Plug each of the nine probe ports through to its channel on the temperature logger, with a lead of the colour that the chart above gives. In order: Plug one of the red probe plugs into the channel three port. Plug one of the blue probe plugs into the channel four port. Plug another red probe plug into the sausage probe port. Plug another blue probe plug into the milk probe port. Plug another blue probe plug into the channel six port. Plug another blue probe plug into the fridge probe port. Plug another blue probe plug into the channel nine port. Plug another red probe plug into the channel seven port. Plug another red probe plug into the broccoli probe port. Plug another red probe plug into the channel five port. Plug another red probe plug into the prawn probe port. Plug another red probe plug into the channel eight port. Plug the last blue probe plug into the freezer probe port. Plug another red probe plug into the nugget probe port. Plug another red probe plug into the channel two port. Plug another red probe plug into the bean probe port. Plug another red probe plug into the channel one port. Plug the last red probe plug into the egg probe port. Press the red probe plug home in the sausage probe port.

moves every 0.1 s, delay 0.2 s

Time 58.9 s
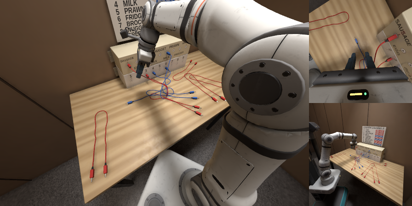C552 R481577352468595494481500598029e541516271 E526552

R479554488501489497500
R490552493501494499500
R495545497500497500500
R498533499500499500500
R499522500
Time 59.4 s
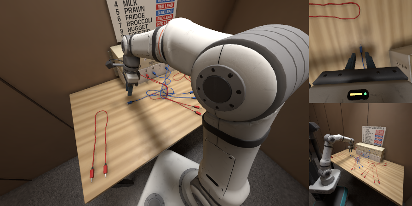C552 R469601345477597489460501592029e532519276 E526552

R500509499
R500503500
hold
hold
R499504500500499500500
R498509500501498500500
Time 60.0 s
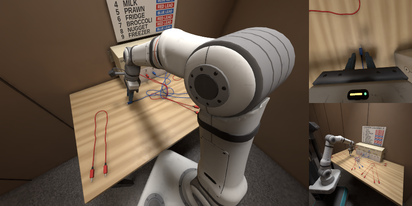C552 R469609345477597489459501591029e530520278 E526552

R497515500501497500500
R497519500
R498519500500498501500
R499516500
R500510500
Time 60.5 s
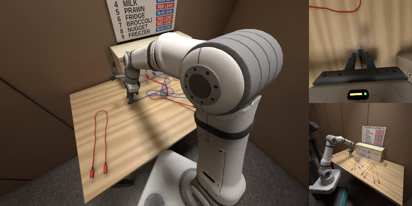C552 R468615345477597489456500590029e528521280 E526552

R500506499
R500503500
R500501500500500500471
hold
hold
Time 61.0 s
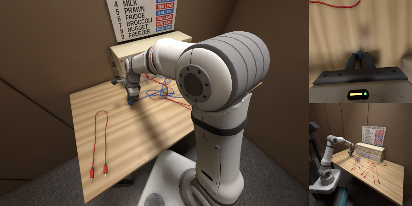C552 R467620345477597489455500590029e527522282 E526552

hold
hold
hold
R500498500
R500492500500501500500
R500482500
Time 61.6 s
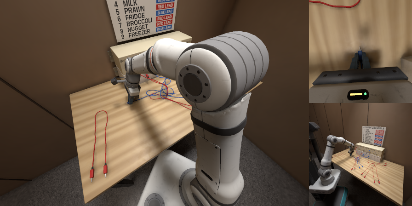C552 R467620345477597488455500590011e527522282 E526552

R501467500500502500500
R501454500500503500500
R503444501500505500500
R504440503500507499500
R509439506500513500500
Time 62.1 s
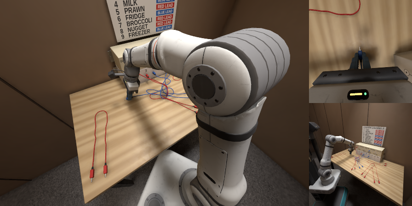C552 R468608345476597489458500591011e530520278 E526552

R513444510500519500500
R522459515499526500500
R527477519499532500500
R531491522500535500500
R532496522500536500500
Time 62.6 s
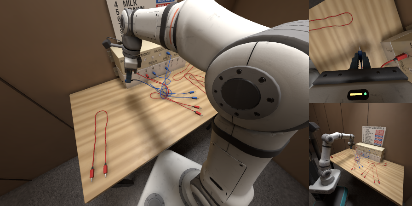C552 R473580349475597496484500599011e536517272 E526552

R532499522500536499500
R533499523500536499500
R534498523500536499500
R533499526500535500500
R524501535500532500500
